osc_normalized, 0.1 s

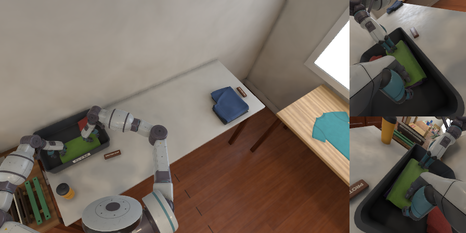R 829 -72 56, 0 -19 -98, -1 98 -19, 24, tips 21 36 153, 29 81 155, 6 80 155. L 826 185 59, 0 20 -98, -1 98 20, 22, tips 22 -37 153, 30 -80 155, 6 -79 155. Base. Camera -56 -58 1546, 41 -36 -84, -55 -83 8

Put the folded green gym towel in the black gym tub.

[0.002, -0.013, 0.002, -0.037, 0.004, 0.001, 0.75, -0.011, -0.110, 0.029, 0.000, 0.073, 0.025, 0.000, 0.030, 0.017, 0.001, 0.010, 0.001, 0.023, -0.001, 0.001, 0.65, 0.007, -0.012, -0.001, 0.000, 0.000, 0.000, 0.000, 0.006, -0.001, 0.000, 0.000, 0.000]
